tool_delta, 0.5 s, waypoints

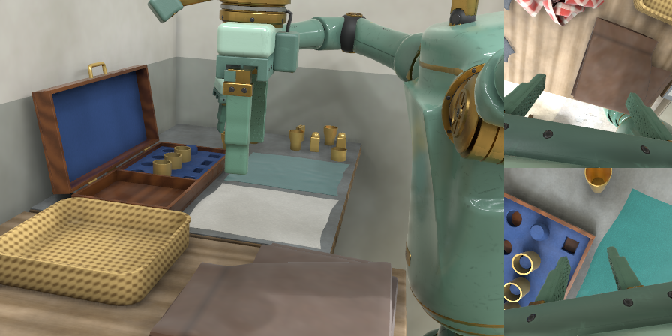R -27 313 1340, -13 96 26, 91 1 41, 51. L 3 152 574, 0 100 0, 14 0 99, 110. Base. Camera 411, 2 29 96, 100 -5 0

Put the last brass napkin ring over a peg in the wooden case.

R492693494492490525503 L500500500500500500500 B500500500
